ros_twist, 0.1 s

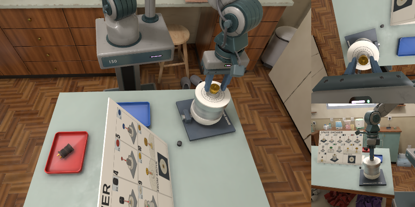R 523 244 171, 1 0 -100, -13 -99 0, 40. Base. Camera 892 -24 627, -59 13 -80, 20 98 1

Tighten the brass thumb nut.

twist: {linear: {x: 0.000, y: 0.000, z: 0.000}, angular: {x: 0.00, y: 0.00, z: 0.00}}
gripper: {position: 0.000}
cmd_vel: {linear: {x: 0.000, y: 0.000}, angular: {z: 0.00}}
